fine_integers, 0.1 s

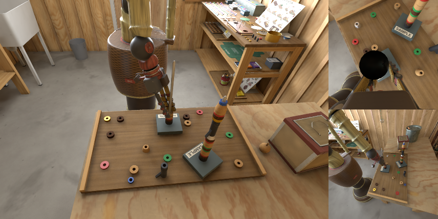R 486 274 104, 6 38 -92, 99 -17 0, 31. Camera 1019 332 622, -72 -10 -69, -18 98 4
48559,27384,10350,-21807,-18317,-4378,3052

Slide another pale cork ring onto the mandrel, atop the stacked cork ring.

48551,27408,10344,-21800,-18323,-4372,4172
